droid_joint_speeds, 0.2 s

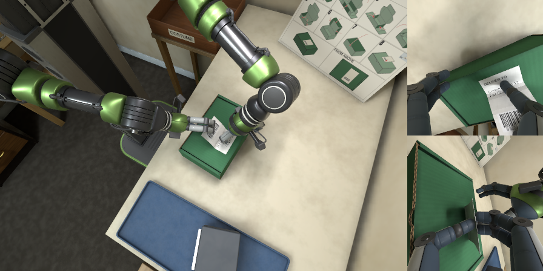R joints -15 -16 99 21 -61 -9, 487 -48 122, 80 44 -40, 49 -10 87, 0, tips 0 -8 129, 12 8 130, -12 7 130. L joints -20 38 36 34 -91 72, 567 -16 93, -7 10 -99, -59 -81 -4, 89, tips 0 54 145, 12 -53 146, -12 -53 146. Torso joints 818. Base. Camera 628 -262 706, -25 28 -93, 87 48 -9

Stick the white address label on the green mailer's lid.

[0.00, 0.00, 0.00, 0.00, 0.00, 0.00, 0.95, 0.000, -0.015, 0.000, 0.000, 0.016, -0.004, 0.000, 0.014, -0.001, 0.00, 0.00, 0.01, 0.00, 0.00, 0.00, 0.29, 0.000, 0.000, 0.000, 0.000, 0.000, 0.000, 0.000, 0.000, 0.000, 0.000, 0.000, 0.000, 0.00]
